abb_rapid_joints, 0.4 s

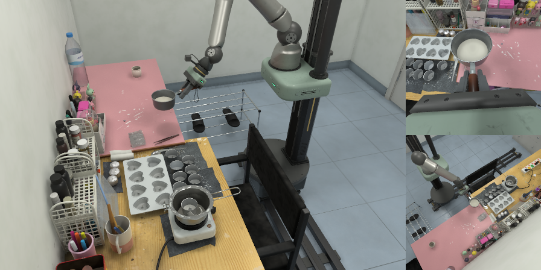R joints 16 40 42 120 49 -31 122, 612 161 189, 70 13 -71, 17 -98 0, 19. Torso joints 510. Base. Camera 858 1476 1011, -20 -76 -62, -97 25 0
MoveAbsJ [16.5,39.9,41.8,119.9,49.0,-31.0,122.1], vmax, fine, tool0;
g_MoveTo 18.6;
Set_torso [510.2];
Set_base [0.0,0.0,0.0];

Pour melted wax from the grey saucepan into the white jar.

MoveAbsJ [16.7,40.0,42.0,120.1,48.3,-31.3,122.6], vmax, fine, tool0;
g_MoveTo 0.0;
Set_base [-0.7,-7.6,0.0];
